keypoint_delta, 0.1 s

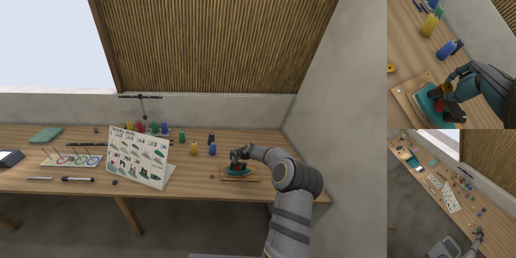R 239 675 592, 0 100 2, -22 -2 98, 9, tips 6 24 105, 19 54 105, 5 38 58. Base. Camera 1575, 0 59 80, 100 0 0

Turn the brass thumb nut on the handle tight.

R500500500498499508502499490t510515495i496486495m500500499 B500500500
